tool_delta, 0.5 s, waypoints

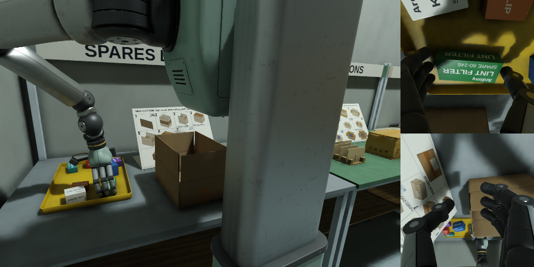R 78 152 991, -17 98 -7, 44 1 -90, 40, tips 0 -29 145, 23 28 147, 0 28 147, -23 28 147. L -328 394 732, 16 99 6, -32 -1 95, 105, tips 0 62 145, 23 -60 147, 0 -60 147, -23 -60 147. Base. Camera 1247, 1 25 97, 100 -3 0

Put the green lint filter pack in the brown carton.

R500500500500500500501t500500500i500500500m500500500r500500500 L500500503500501500472t500489500i500513500m500513500r500513500 B500500500
